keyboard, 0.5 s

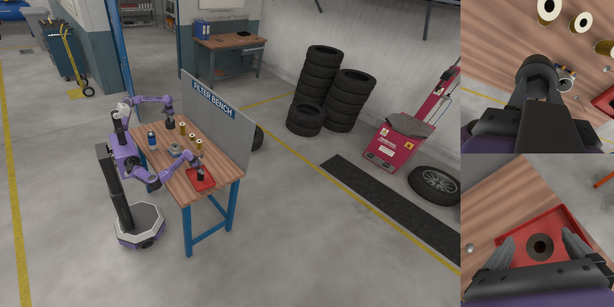R -114 1376 1361, 55 83 12, 21 0 -98, 94. L -464 1236 1847, 0 100 0, 82 0 -57, 41. Base. Camera 2517, 6 66 75, 100 -9 0

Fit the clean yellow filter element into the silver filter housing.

R> a12 r30 w89 q8 L> x10
